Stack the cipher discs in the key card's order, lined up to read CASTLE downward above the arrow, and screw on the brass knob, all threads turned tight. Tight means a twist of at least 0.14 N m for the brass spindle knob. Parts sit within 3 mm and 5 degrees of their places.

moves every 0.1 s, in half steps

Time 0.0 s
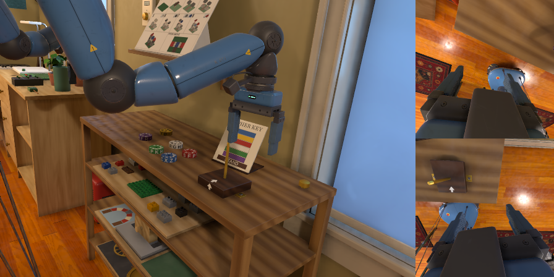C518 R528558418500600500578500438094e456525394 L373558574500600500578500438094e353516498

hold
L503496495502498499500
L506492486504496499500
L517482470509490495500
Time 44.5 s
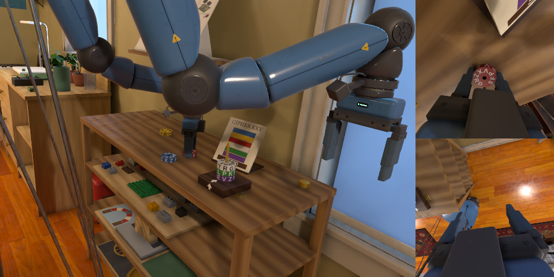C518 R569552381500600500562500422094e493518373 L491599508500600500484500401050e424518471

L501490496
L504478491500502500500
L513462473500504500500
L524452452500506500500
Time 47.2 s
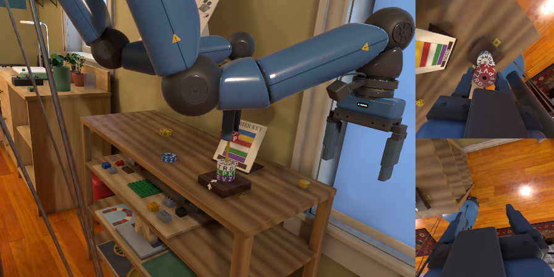C518 R569552381500600500562500422094e493518373 L519564452499600500464500407050e440512454

L498514499
L500518500
L500522500
L500522500
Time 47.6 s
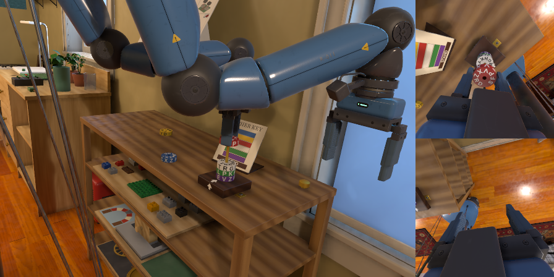C518 R569552381500600500562500422094e493518373 L519568452499600500464500407050e439512453

L500514500
L500504500
hold
hold
L500508500
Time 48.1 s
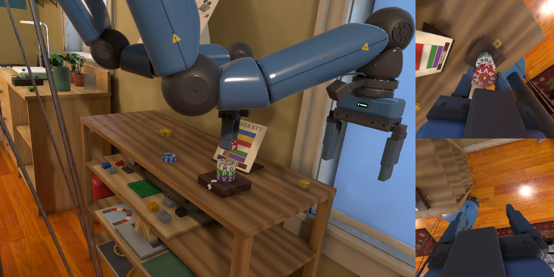C518 R569552381500600500562500422094e493518373 L519570452499600500464500407050e439512453

L500516500
L500528500
L500538500
L500536500
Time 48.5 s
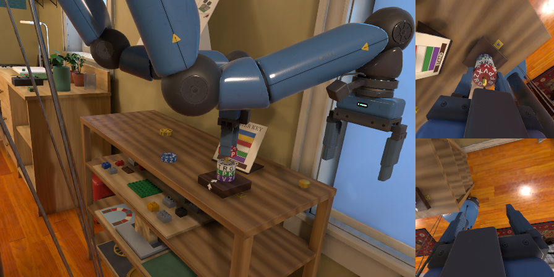C518 R569552381500600500562500422094e493518373 L519576452499600500464500407050e439512453

L500530500
L500520500
L500512500500500500522
hold
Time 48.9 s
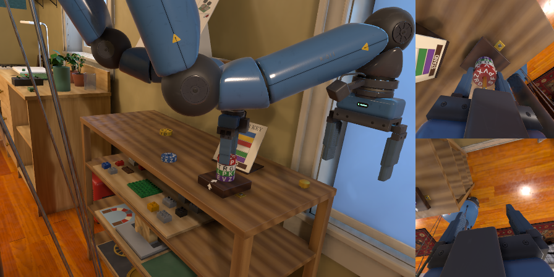C518 R569552381500600500562500422094e493518373 L519581452499600500464500407050e440512453

hold
hold
hold
hold
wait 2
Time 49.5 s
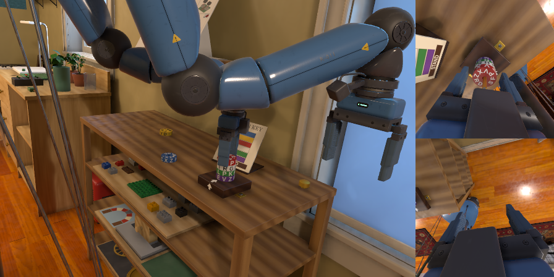C518 R569552381500600500562500422094e493518373 L519581452499600500464500407072e440512453

L498488501
L496478507499498498500
L486472525501494498500
L474472547501488498500
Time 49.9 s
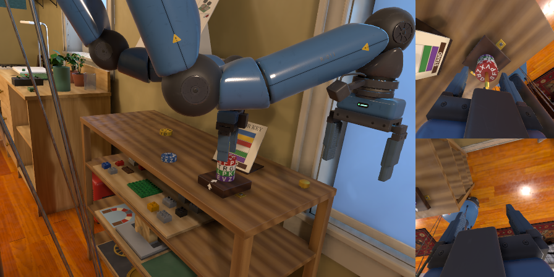C518 R569552381500600500562500422094e493518373 L518577455500600500466500406072e437513454

L461482569503482495500
L455494585505478495500
L453504592504474493500
L454506594504474493500
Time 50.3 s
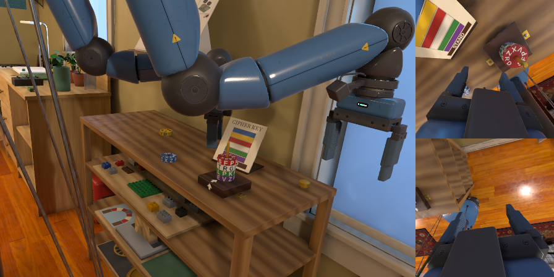C518 R569552381500600500562500422094e493518373 L508575472505600503482504402072e427518459

L454508594504476493500
L456508594504476493500
L456510594504474493500
L454510594504474493500
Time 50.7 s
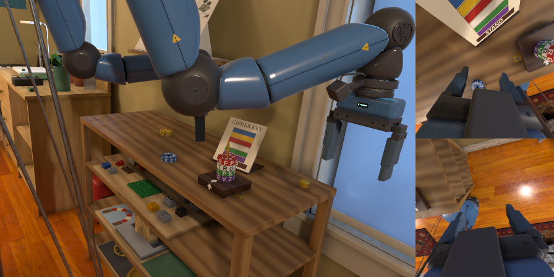C518 R569552381500600500562500422094e493518373 L498577493510599507501507400072e417521463

L454510594504476493500
L456510594504476491500
L455512592504476491500
L456512594504476491500
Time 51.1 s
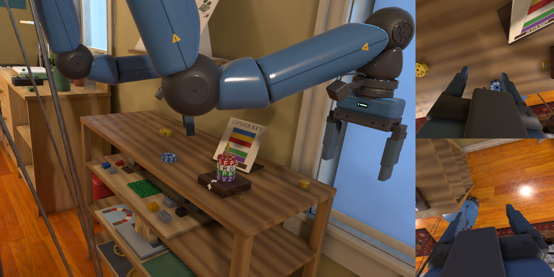C518 R569552381500600500562500422094e493518373 L488579514515598511520508402072e411522466

L456512594502476491500
L456510594502476491500
L456510594501476489500
L456512594501476489500
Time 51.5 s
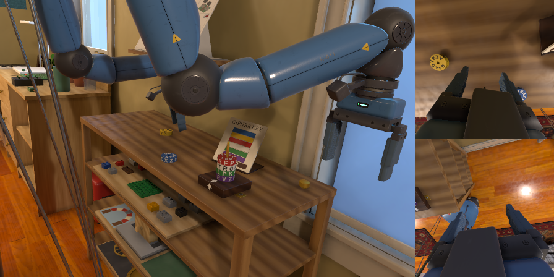C518 R569552381500600500562500422094e493518373 L479582534520597515538506408072e409522470

L456512594501474489500
L455510592501476489500
L459510584502478491500
L464512572500482494500
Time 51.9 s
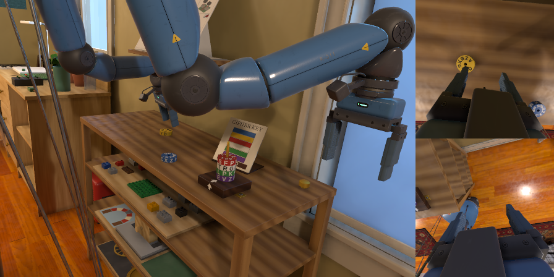C518 R569552381500600500562500422094e493518373 L469585554524595519554503416072e409520478

L473510558500486494500
L480510545500488494500
L487510527501492496500
L492508515501496498500
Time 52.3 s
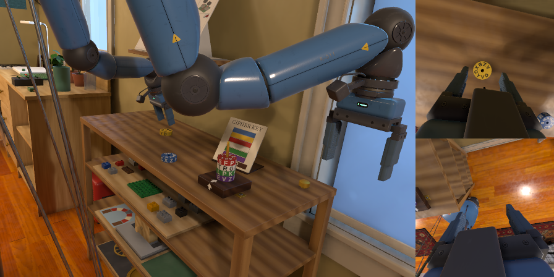C518 R569552381500600500562500422094e493518373 L464587564527594521562500421072e409518484

L497506505500498500500
hold
hold
hold
hold
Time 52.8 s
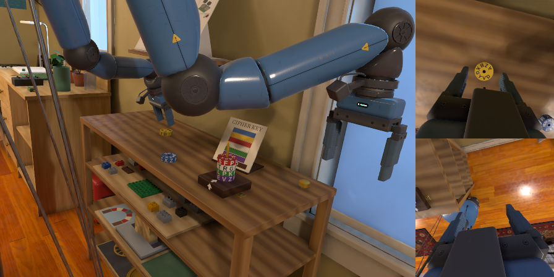C518 R569552381500600500562500422094e493518373 L464588565527594521562500422072e410518484

L499506498
L500516500
L500528500
L502534499
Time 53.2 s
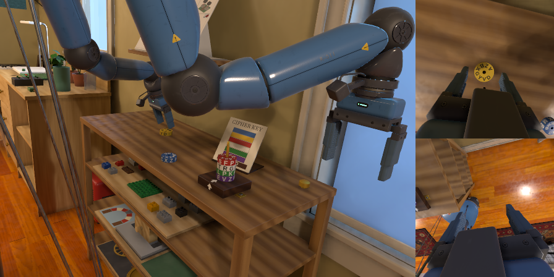C518 R569552381500600500562500422094e493518373 L464592565527594521562500422072e410518485

L502532499
L500526500
L500518500
L500510500502500499460
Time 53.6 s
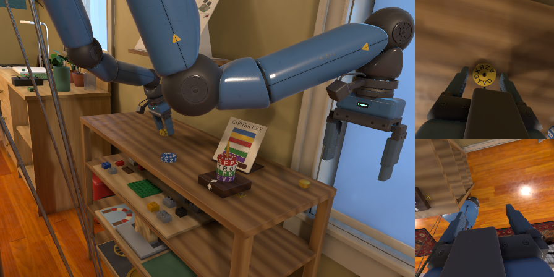C518 R569552381500600500562500422094e493518373 L464598565527594521562500422072e411517487

L500504500502500499460
L499502498500500500460
hold
L500500500500500500460
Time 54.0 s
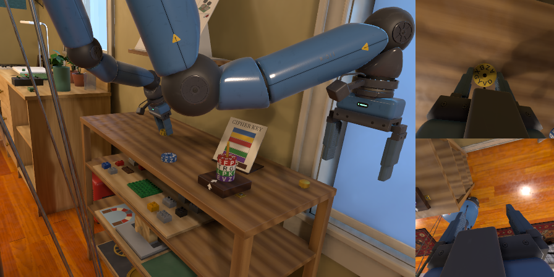C518 R569552381500600500562500422094e493518373 L464598565527594521562500422051e411517487

L500500500500500500490
L498500501500500500490
L498500501500500500490
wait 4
L502490493501504502500
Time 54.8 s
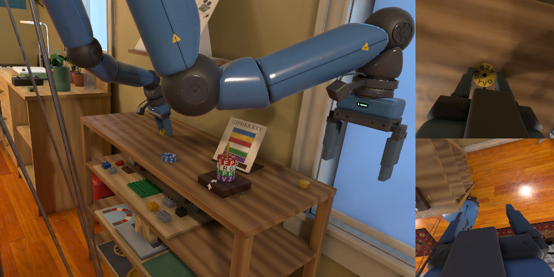C518 R569552381500600500562500422094e493518373 L464598565527594521562500422051e411517487

L506480486499508504500
L516474468500516506500
L524470452500526508500
L529470440500534508500
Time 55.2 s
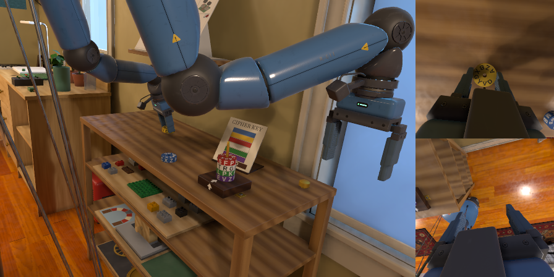C518 R569552381500600500562500422094e493518373 L468592557525595518549503413051e411519482

L530472436498536509500
L530474436499536511500
L530474436498536509500
L532474435498538507500
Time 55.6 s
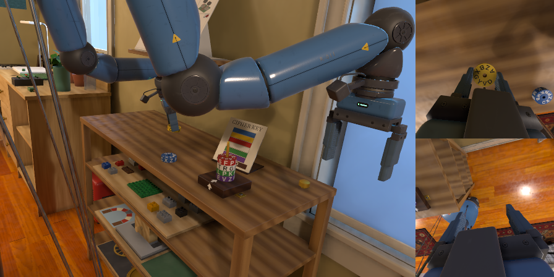C518 R569552381500600500562500422094e493518373 L475586542522597510523505403051e411520476

L532474435498538507500
L532474435496536507500
L531474433496536507500
L532476435497538505500
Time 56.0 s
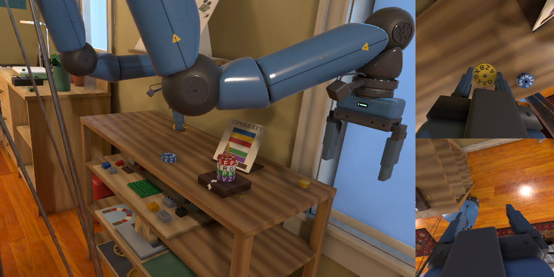C518 R569552381500600500562500422094e493518373 L482581528518598503494504400051e412521473

L530476436497538505500
L530476436495536505500
L530478436495536504500
L530478436495538504500
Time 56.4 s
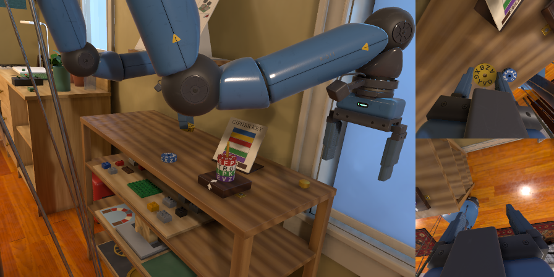C518 R569552381500600500562500422094e493518373 L488576514514599495466501406051e414521470

L532476435496538501500
L532476435496538501500
L532476435494538502500
L532474435494536500500
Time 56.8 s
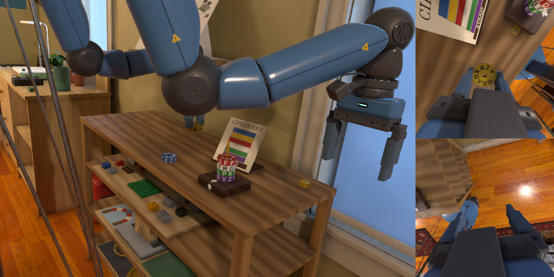C518 R569552381500600500562500422094e493518373 L495571499511599489441497419051e418520468

L530474436494536500500
L530474436493538498500
L530472436493536498500
L529474434491536498500
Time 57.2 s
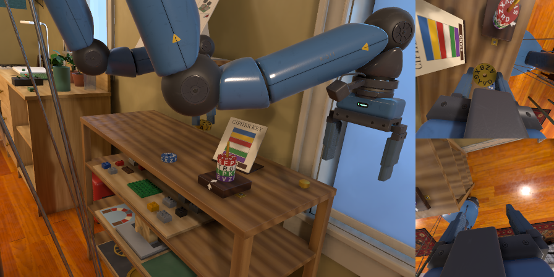C518 R569552381500600500562500422094e493518373 L502565485508598481421495439051e423519467

L529474434491538498500
L530478436493536496500
L532482437493536496500
L532486437492536494500
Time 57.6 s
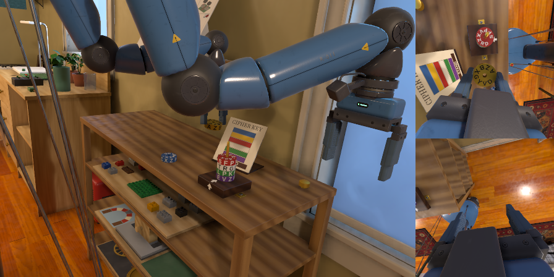C518 R569552381500600500562500422094e493518373 L509561471504596474407494464051e430516465

L531490439492536494500
L531500439492536494500
L532504443492534494500
L526506451494530493500
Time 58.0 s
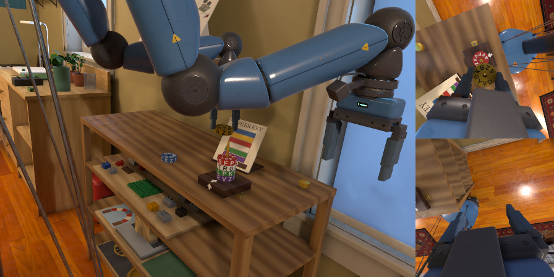C518 R569552381500600500562500422094e493518373 L516561458500595468400497491051e436513463

L522508461494524493500
L515508473496516495500
L508504485498510499500
L503502495
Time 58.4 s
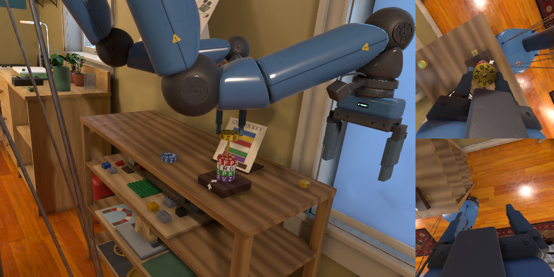C518 R569552381500600500562500422094e493518373 L519562453499594466400499502051e440511461

hold
L500500500
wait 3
L498504501
L498508499499500498500
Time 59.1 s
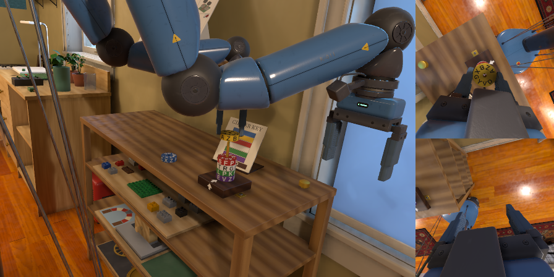C518 R569552381500600500562500422094e493518373 L519563453499594466400499502051e440511461

L498514499
L500516500
L500522500
L500524500
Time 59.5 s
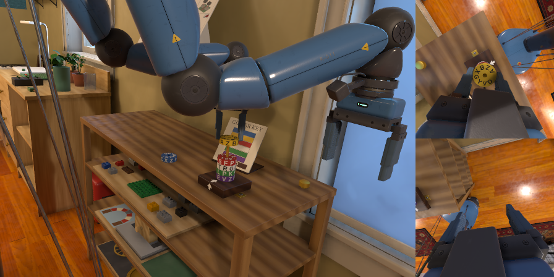C518 R569552381500600500562500422094e493518373 L519567452499594465400500502051e440511461

L498516501
hold
hold
hold
hold
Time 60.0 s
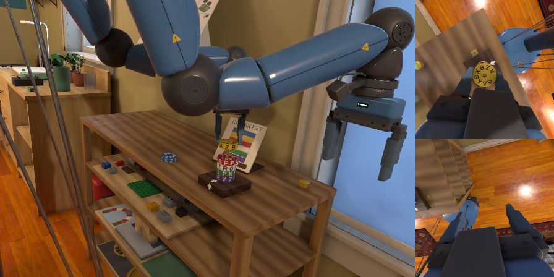C518 R569552381500600500562500422094e493518373 L518569453500594465400500502051e440512461

L500508500
L500518500
L500526500
L500528500502500499500
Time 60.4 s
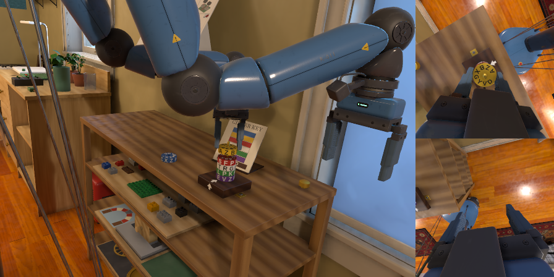C518 R569552381500600500562500422094e493518373 L518573453499594465400500502051e440511461

L500522500
L500514500500500500521
L500506500
hold
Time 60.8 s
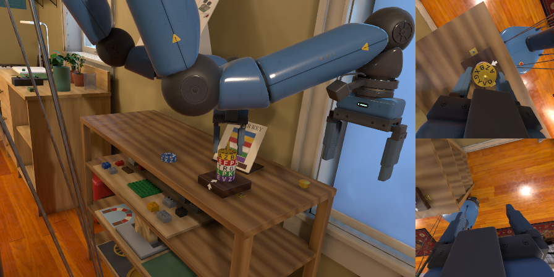C518 R569552381500600500562500422094e493518373 L518576453499594466400500502063e440511461

hold
hold
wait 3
L498488501
L497478503500500500503
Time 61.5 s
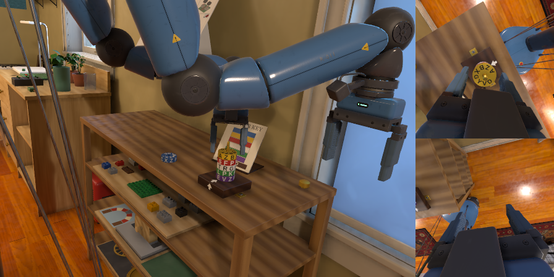C518 R569552381500600500562500422094e493518373 L518575453499594466400500502072e440511461

L487472512504500499500
L475472524506500500500
L459488539509500502500
L444508553513500501500
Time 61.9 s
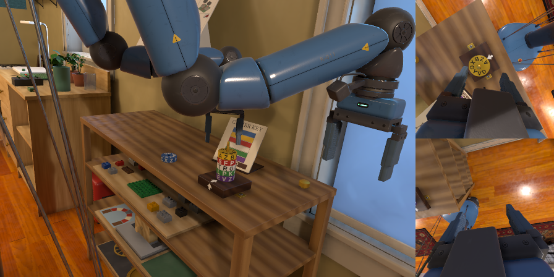C518 R569552381500600500562500422094e493518373 L513570458499595470400500502075e435514462

L433520565515500500500
L428526570516500500500
L426530569516500500500
L427532566516500500500
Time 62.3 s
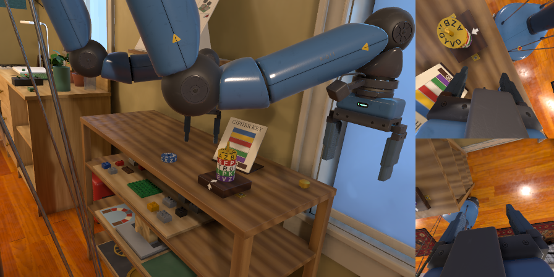C518 R569552381500600500562500422094e493518373 L498576472500598481400500502075e421520462

L430534568516500500500
L430534568517500501500
L436530560517500501500
L444528551515500500500
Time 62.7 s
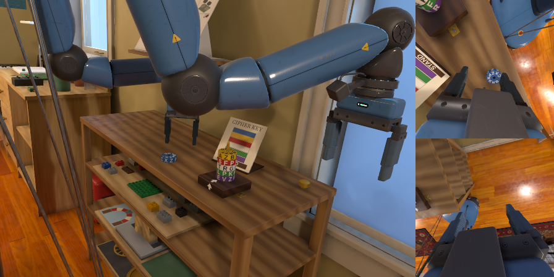C518 R569552381500600500562500422094e493518373 L483583487500600493400500502075e409523461

L456526542510500499500
L466524533508500500500
L481518520
L490514509
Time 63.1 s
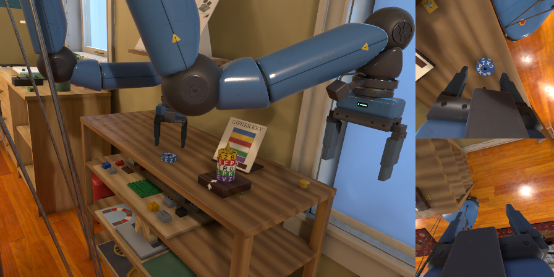C518 R569552381500600500562500422094e493518373 L475588494500600499400500502075e403524459

hold
hold
L500500500502500499500
hold
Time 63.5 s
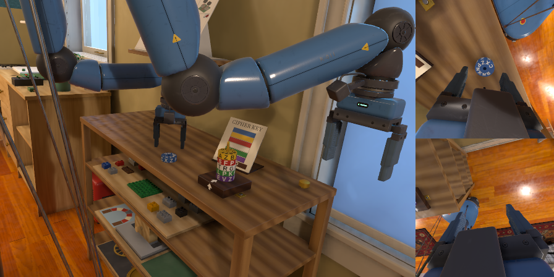C518 R569552381500600500562500422094e493518373 L475589494500600500400500502075e403524459

hold
hold
L500506500
L500516500
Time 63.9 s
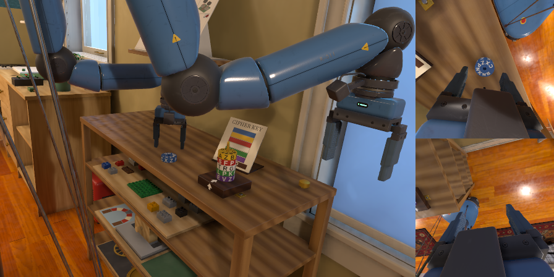C518 R569552381500600500562500422094e493518373 L474590494500600500400500502075e403524459

L502528499
L500534500
L500534500
L500528500
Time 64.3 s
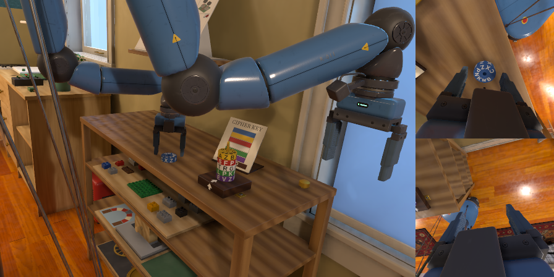C518 R569552381500600500562500422094e493518373 L475596494500600500400500502075e404524460

L499516498
L499508498500500500460
L500504500500500500460
L500502500500500500460
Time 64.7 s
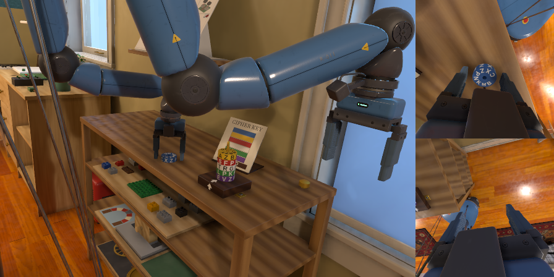C518 R569552381500600500562500422094e493518373 L475599494500600500400500502073e404524460

L500502500500500500460
L500500500500500500460
L500500500500500500490
L500500500500500500490
L500500500500500500490
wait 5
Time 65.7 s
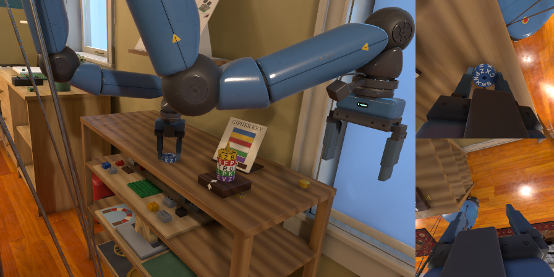C518 R569552381500600500562500422094e493518373 L475599494500600500400500502050e404524460

L501490498
L509478493
L521464479
L536452465500498500500
